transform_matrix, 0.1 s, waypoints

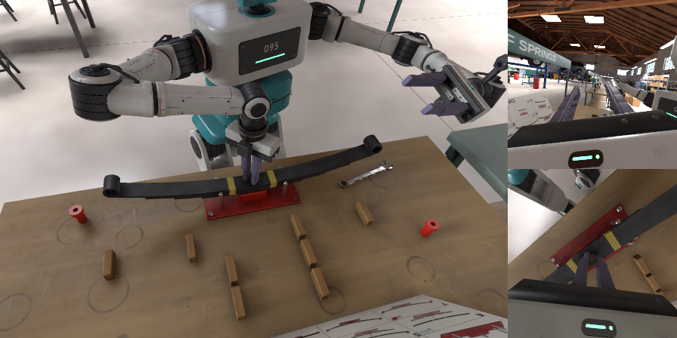R 345 -183 90, -1 0 -100, 90 44 0, 16. L 545 82 393, -13 -96 25, -94 20 27, 62. Base. Camera 795 -483 743, -54 37 -75, 54 84 3
right matrix: -0.442 0.897 -0.005 0.345 0.897 0.442 0.002 -0.183 0.004 -0.004 -1.000 0.090; gripper: 0.016
left matrix: 0.311 -0.942 -0.127 0.545 0.199 0.195 -0.960 0.082 0.929 0.274 0.248 0.393; gripper: 0.062
base: 0.000 0.000 0.000

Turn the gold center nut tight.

right matrix: 0.390 0.921 -0.008 0.347 0.921 -0.390 0.000 -0.182 -0.003 -0.008 -1.000 0.090; gripper: 0.000
left matrix: 0.309 -0.943 -0.125 0.546 0.187 0.189 -0.964 0.083 0.933 0.274 0.234 0.393
